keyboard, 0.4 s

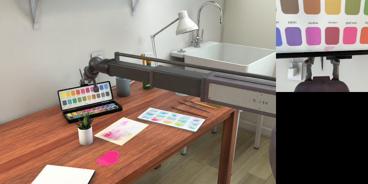R -288 496 1449, -43 67 61, -82 0 -57, 36. Camera 613, -1 36 93, 100 2 0

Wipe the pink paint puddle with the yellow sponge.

> r27
